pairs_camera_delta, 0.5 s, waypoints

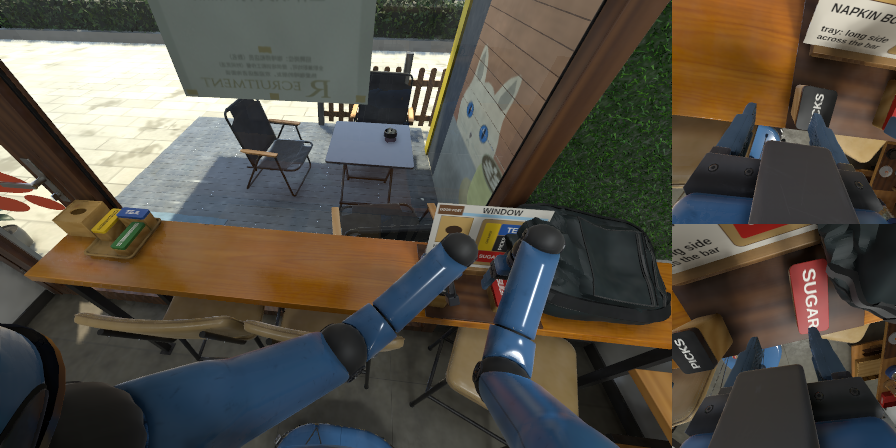R 473 179 760, 4 63 78, 98 11 -14, 62. L 270 153 758, 4 43 90, 99 11 -10, 70. Base. Camera 1741, 0 -68 -73

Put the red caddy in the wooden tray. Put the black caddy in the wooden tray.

R: position x=+0 y=+0 z=+1 rotation rx=+0.0 ry=+0.0 rz=+0.0 | L: position x=+0 y=+0 z=+1 rotation rx=+0.0 ry=+0.0 rz=+0.0 | base forward=-7 left=-33 turn_left=-0.6
